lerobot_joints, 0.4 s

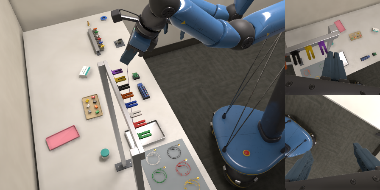R joints 8 15 100 1 -112 119, 519 -272 262, 4 1 -100, 80 -60 3, 94. L joints 20 77 55 18 -105 154, 777 392 681, 50 -14 -85, -27 -96 0, 2. Torso joints 782. Base. Camera 745 1030 1224, -1 -67 -75, -99 8 -6
{"right_j1.pos": 7.8, "right_j2.pos": 14.9, "right_j3.pos": 99.9, "right_j4.pos": 0.8, "right_j5.pos": -112.3, "right_j6.pos": 119.2, "right_grip.pos": 100, "left_j1.pos": 19.5, "left_j2.pos": 77.5, "left_j3.pos": 55.3, "left_j4.pos": 18.1, "left_j5.pos": -105.4, "left_j6.pos": 154.1, "left_grip.pos": 2, "t1.pos": 782.1, "forward.pos": 0.0, "left.pos": 0.0, "turn_left.pos": 0.0}

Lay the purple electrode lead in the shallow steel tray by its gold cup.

{"right_j1.pos": 7.8, "right_j2.pos": 14.9, "right_j3.pos": 99.9, "right_j4.pos": 0.8, "right_j5.pos": -112.3, "right_j6.pos": 119.2, "right_grip.pos": 100, "left_j1.pos": 17.1, "left_j2.pos": 68.1, "left_j3.pos": 71.7, "left_j4.pos": 26.2, "left_j5.pos": -104.7, "left_j6.pos": 154.6, "left_grip.pos": 0, "t1.pos": 782.1, "forward.pos": 0.0, "left.pos": 0.0, "turn_left.pos": 0.0}
